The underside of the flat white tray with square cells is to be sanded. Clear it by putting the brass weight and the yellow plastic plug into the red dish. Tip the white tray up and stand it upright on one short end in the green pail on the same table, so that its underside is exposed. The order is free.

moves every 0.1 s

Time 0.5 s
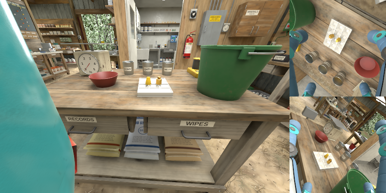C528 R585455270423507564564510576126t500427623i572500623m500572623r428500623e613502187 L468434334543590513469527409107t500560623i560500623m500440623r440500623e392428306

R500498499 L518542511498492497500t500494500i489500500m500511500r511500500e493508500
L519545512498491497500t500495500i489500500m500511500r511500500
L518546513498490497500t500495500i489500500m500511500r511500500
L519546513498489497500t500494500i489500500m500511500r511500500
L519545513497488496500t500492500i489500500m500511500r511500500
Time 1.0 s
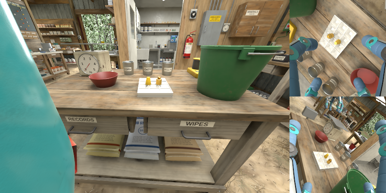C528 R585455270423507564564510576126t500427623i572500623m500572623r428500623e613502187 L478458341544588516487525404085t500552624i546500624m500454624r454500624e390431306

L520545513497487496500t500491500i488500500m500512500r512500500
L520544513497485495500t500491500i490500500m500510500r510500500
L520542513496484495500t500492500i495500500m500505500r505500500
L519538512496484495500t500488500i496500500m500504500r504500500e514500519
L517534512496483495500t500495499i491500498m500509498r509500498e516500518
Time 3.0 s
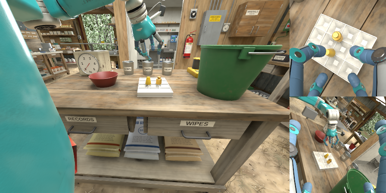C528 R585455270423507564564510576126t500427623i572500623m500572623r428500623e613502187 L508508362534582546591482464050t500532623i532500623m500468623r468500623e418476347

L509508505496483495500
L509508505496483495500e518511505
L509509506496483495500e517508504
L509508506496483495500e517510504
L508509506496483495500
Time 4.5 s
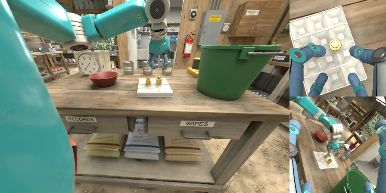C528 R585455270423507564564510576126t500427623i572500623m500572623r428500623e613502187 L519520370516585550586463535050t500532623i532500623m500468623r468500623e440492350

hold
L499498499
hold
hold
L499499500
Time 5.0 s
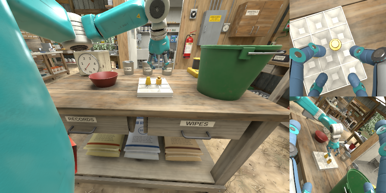C528 R585455270423507564564510576126t500427623i572500623m500572623r428500623e613502187 L519519370516585550586463534050t500532623i532500623m500468623r468500623e440492350

L499505504
L500514508
L501522513
L501527516
L501529514
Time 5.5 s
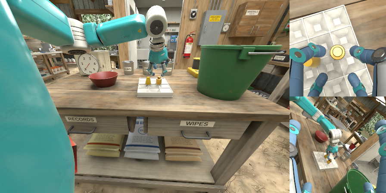C528 R585455270423507564564510576126t500427623i572500623m500572623r428500623e613502187 L519531376516585550586463535050t500532623i532500623m500468623r468500623e438495349

L501527511
L501524509
L501521506
L501517504
L501512503
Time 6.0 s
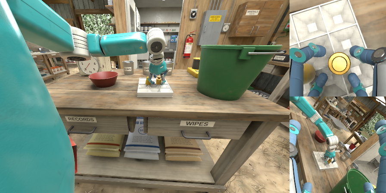C528 R585455270423507564564510576126t500427623i572500623m500572623r428500623e613502187 L520543380516585550586463535050t500532623i532500623m500468623r468500623e439500347

L500506501
hold
hold
L500498500t500496500i496500500m500504500r504500500
Lt500495500i495500500m500505500r505500500
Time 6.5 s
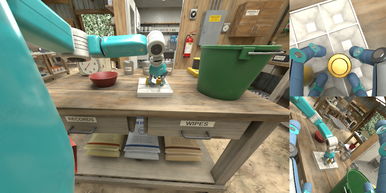C528 R585455270423507564564510576126t500427623i572500623m500572623r428500623e613502187 L520544381516585550586463535047t500530623i530500623m500470623r470500623e439501347

Lt500495500i495500500m500505500r505500500
Lt500495500i495500500m500505500r505500500
Lt500495500i495500500m500505500r505500500
Lt500495500i495500500m500505500r505500500
Li495500500m500505500r505500500
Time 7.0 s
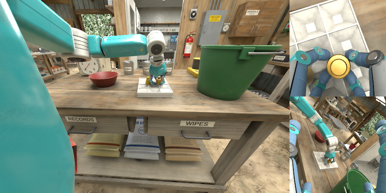C528 R585455270423507564564510576126t500427623i572500623m500572623r428500623e613502187 L520544381516585550586463534034t500523623i524500623m500476623r476500623e439501347

L499499499t500501500i495500500m500505500r505500500
Li494500500m500505500r501500500
Lt500496498i495500498m500504498r505500498
Lt500489496i487500494m500512494r513500494
Lt500487495i484500491m500515492r517500492
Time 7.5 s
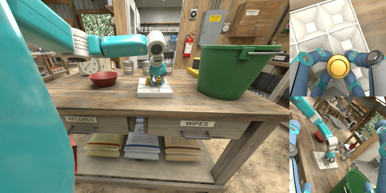C528 R585455270423507564564510576126t500427623i572500623m500572623r428500623e613502187 L520544381516585550586463534028t500522623i520500623m500481623r479500623e439501347

L499496499
L499487500i485500493
L500475500t500489495m500515493
L499463500t500487494i484500492m500516492r517500491
L495456501500498499500i482500492m500517492r519500491
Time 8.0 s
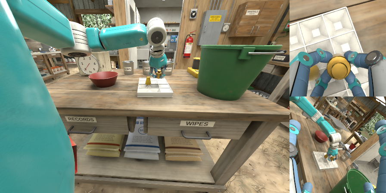C528 R585455270423507564564510576126t500427623i572500623m500572623r428500623e613502187 L520535381516585550586463534026t500521623i519500622m500481622r480500623e439497348

L480463502498493499500t500485493i480500490m500519490r520500489
L465475505496487499500
L455487507495484500500
L450496507496483500500i481499490r520499490
L447501507497482500500
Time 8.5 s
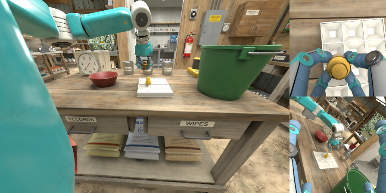C528 R585455270423507564564510576126t500427623i572500623m500572623r428500623e613502187 L501524383506588547575465556026t500521623i519500622m500482622r480500622e426489348

L446501507497481500500
L446500507498481500500
L447501507499482501500
L447501508500483501500e470481486
L446501508500483501500
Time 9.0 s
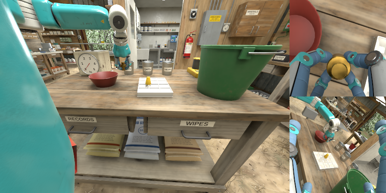C528 R585455270423507564564510576126t500427623i572500623m500572623r428500623e613502187 L468526388488589544549467581026t500521623i519500622m500482622r480500622e407479341

L446501507501484501500i481499491r520499490
L448500507502485502500i481499491r520499490
L458500506502489502500i481499491r520499490
L468500504501492502500i481499491r520499490
L472500503501493501500i481498491r520498490
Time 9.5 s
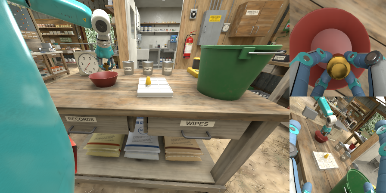C528 R585455270423507564564510576126t500427623i572500623m500572623r428500623e613502187 L446527391477588542532466589026t500521623i519500622m500482622r480500622e398462333

L475499503502493501500i481498491r520498490
L478499502501494502500i481498491r520498490
L483500501501496501500i481498491r520498490
Li481498491r520498490
L498498499i481498491r520498490
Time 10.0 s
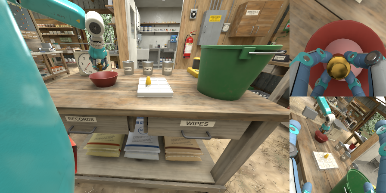C528 R585455270423507564564510576126t500427623i572500623m500572623r428500623e613502187 L436528393472587542524464590026t500521623i519500623m500482622r480500622e395460330

Li481498491r520498490
Li481498491r520498490
L498503501i481498491r520498490
L495511504i481498491r520498490
L492520507500499500500i481498491r520498490e504506505
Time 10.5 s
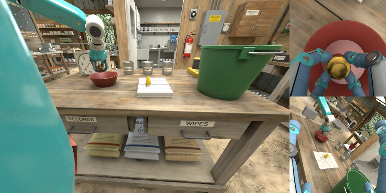C528 R585455270423507564564510576126t500427623i572500623m500572623r428500623e613502187 L435531394472586542524464590026t500521623i519500623m500482622r480500622e396459331

L491526509i481498491r520498490
L492528509i481497491r520498490
L494527506i481497491r520497490
L496522504i481497491r520497490
L497516503i481497491m501518491r520497490
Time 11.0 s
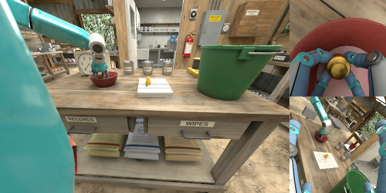C528 R585455270423507564564510576126t500427623i572500623m500572623r428500623e613502187 L432545398472587541523465591026t500521623i519500623m500482622r480500622e395473332

L498510502i481497491r520497490
Li481497491r520497490
Li481497491r520497490
Li481497491m501518491r520497490
Li482497491m501518491r520497490
L499499499t500492497i490498496m500510496r511498496
Lt500501500i499500500m500501500r501500500
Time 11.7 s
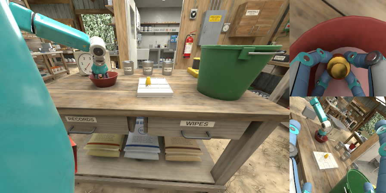C528 R585455270423507564564510576126t500427623i572500623m500572623r428500623e613502187 L431549399472587541524464590026t500521623i519500623m500481622r480500623e395476333

Lt500502500i501500500m500499500r499500500
Lt500502500i503500500m500497500r498500500
Lt500503499i503500499m500496499r497500499
Lt500506500i507500500m500492500r493500500
Lt500506500i507500500r493500500
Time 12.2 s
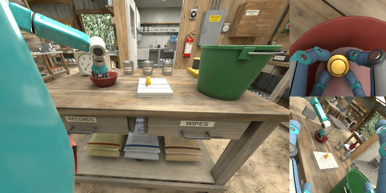C528 R585455270423507564564510576126t500427623i572500623m500572623r428500623e613502187 L431549399472586541524464590034t500525623i523500623m500478622r477500623e395476333

Lt500503500
Lt500501500i502500500
Li502500500m500498500
L500493499i501500500
L502482496
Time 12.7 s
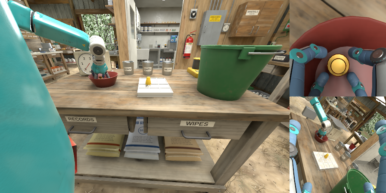C528 R585455270423507564564510576126t500427623i572500623m500572623r428500623e613502187 L431547398472586541524464590045t500529623i529500623m500471623r471500623e395475332

L505470493
L505461491
L513462492500502500500
L527469495500507500500
L536483502500511500500
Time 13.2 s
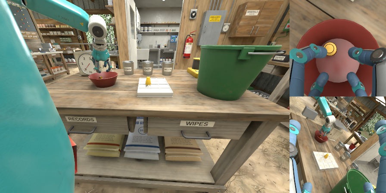C528 R585455270423507564564510576126t500427623i572500623m500572623r428500623e613502187 L439530395474586543528464589045t500529623i529500623m500471623r471500623e397459333

L540502507500513500500
L543514509500515500500
L547515508501517500500
L550512505501519500500
L549507497501519500500
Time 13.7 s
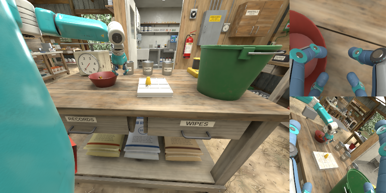C528 R585455270423507564564510576126t500427623i572500623m500572623r428500623e613502187 L467536399489586550556464575045t500529623i530500623m500471623r471500623e406482340

L547500489501519499500
L545491480501519499500
L542484473501518500500
L538480468501517500500
L535478466501516499500
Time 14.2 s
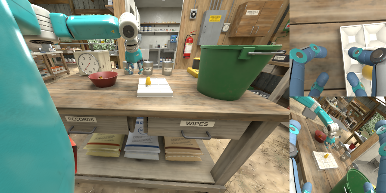C528 R585455270423507564564510576126t500427623i572500623m500572623r428500623e613502187 L491529386507585552578463551045t500529623i530500623m500471623r471500623e415487344

L533477467500515499500
L529480470500513500500
L521485478500510500500
L513490486500506500500
L506495493
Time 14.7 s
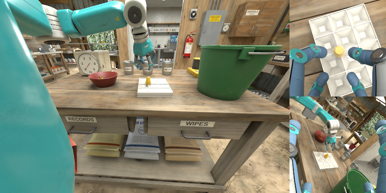C528 R585455270423507564564510576126t500427623i572500623m500572623r428500623e613502187 L503522374516585551586463535045t500529623i530500623m500471623r471500623e422487347

L501498498500501500500
L499498500
hold
L499501500t500503500i503500500m500497500r497500500
L500511503
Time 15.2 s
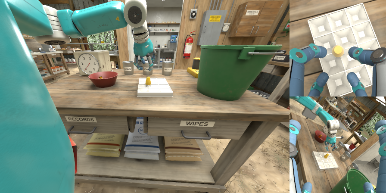C528 R585455270423507564564510576126t500427623i572500623m500572623r428500623e613502187 L503522374517585550586463534048t500531623i531500623m500470623r470500623e422487347

L501522507
L502529510i501500500
L503532510
L503530509
L502526507
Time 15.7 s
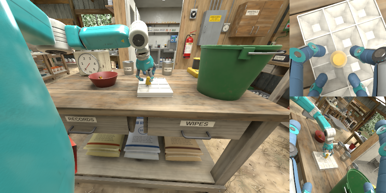C528 R585455270423507564564510576126t500427623i572500623m500572623r428500623e613502187 L505537379516585550586463535051t500532623i532500623m500468623r468500623e423495346

L501520505
L500514503
L500506501
hold
hold
Lt500499500i498500500m500501500r502500500
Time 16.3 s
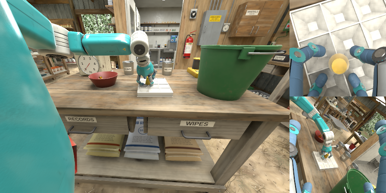C528 R585455270423507564564510576126t500427623i572500623m500572623r428500623e613502187 L505544381517585550586463535051t500532623i532500623m500468623r468500623e424498345

Lt500496500i495500500m500504500r505500500
hold
Lt500496500i495500500m500504500r505500500
Lt500496500i495500500m500504500r505500500
Lt500496500i495500500m500504500r505500500
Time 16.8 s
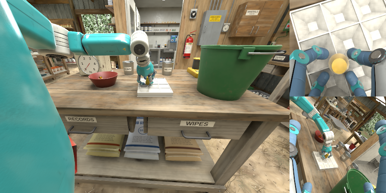C528 R585455270423507564564510576126t500427623i572500623m500572623r428500623e613502187 L505544381517585550586463535040t500526623i526500623m500473623r474500623e424498345

Lt500496500i495500500m500504500r505500500
Lt500496500i495500500m500504500r505500500
Lt500496500i495500500m500504500r505500500
Lt500496500i495500500m500504500r505500500
Lt500496500i497500500m500504500r505500500
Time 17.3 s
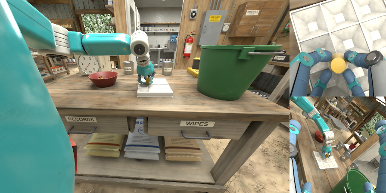C528 R585455270423507564564510576126t500427623i572500623m500572623r428500623e613502187 L505544381517585550586463535029t500521623i520500624m500478623r480500624e424498345

Lt500501500i500500499m500504500r500500499
Lt500501500m500504500r500500499
Lm500504500
Lt500498499i497500499m500501499r503500499
Lt500494498i491500497m500506497r509500497
